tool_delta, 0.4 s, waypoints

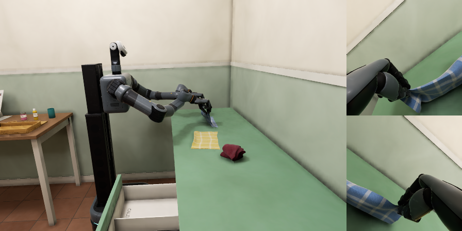R 239 423 1631, 41 91 2, 91 -41 1, 0, tips 16 31 124, 23 46 123, 6 46 124, -14 43 56. L 227 422 1863, 41 91 1, -91 41 -3, 0, tips 15 -36 125, 24 -48 124, 6 -47 124, -14 -43 56. Base. Camera 1338, -1 26 97, 100 4 0

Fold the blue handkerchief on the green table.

R499424522499499500500t503523492i499491496m500491495r500500500 L500577520502499500500t504472490i499510496m500510495r500500500 B500500500
